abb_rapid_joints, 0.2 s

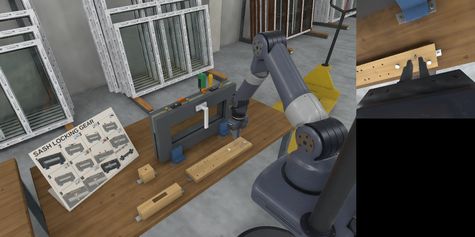R joints 18 62 88 0 30 -18, 489 -135 811, 0 0 -100, 1 -100 0, 18. Torso joints 588. Base. Camera -145 659 1629, 68 -46 -57, -59 -81 -6
MoveAbsJ [17.6,62.0,87.9,0.2,30.4,-18.2], vmax, fine, tool0;
g_MoveTo 18.0;
Set_torso [587.9];
Set_base [0.0,0.0,0.0];

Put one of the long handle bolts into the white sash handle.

MoveAbsJ [17.7,62.6,87.7,0.3,30.0,-18.3], vmax, fine, tool0;
